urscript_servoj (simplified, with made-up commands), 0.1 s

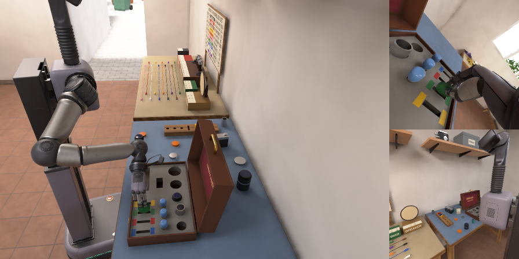R joints 117 125 45 123 17 100 -67, 220 -534 77, -3 -25 -97, -27 -93 25, 3, tips 13 31 104, 20 46 106, 5 47 105, -9 36 47. Torso joints 833. Base. Camera 153 -1141 803, 32 77 -56, 93 -36 4
servoj([2.0396, 2.1750, 0.7904, 2.1487, 0.2970, 1.7379, -1.1665])
rq_move(245)
set_thumb([0.013, 0.031, 0.104])
set_index([0.020, 0.046, 0.106])
set_middle([0.005, 0.047, 0.105])
set_ring([-0.009, 0.036, 0.047])
set_torso([0.833])
set_base([0.000, 0.000, 0.0000])

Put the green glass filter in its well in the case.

servoj([2.0433, 2.1683, 0.7722, 2.1528, 0.2943, 1.7427, -1.1494])
rq_move(255)
set_thumb([0.014, 0.043, 0.100])
set_index([0.018, 0.038, 0.103])
set_middle([0.005, 0.042, 0.102])
set_base([0.000, 0.000, 0.0005])
